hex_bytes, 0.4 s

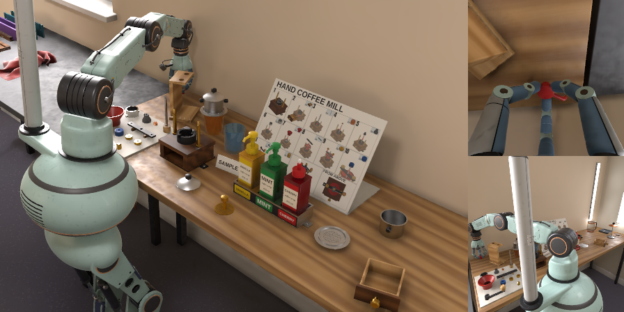R -187 990 2085, 0 100 -1, -18 1 98, 20, tips 0 -18 145, 15 9 146, -16 10 145. Base. Camera 1036, 1 53 85, 100 -3 0

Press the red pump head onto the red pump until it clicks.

7DE78334B71779081DD70800800800800800800800800800800800800
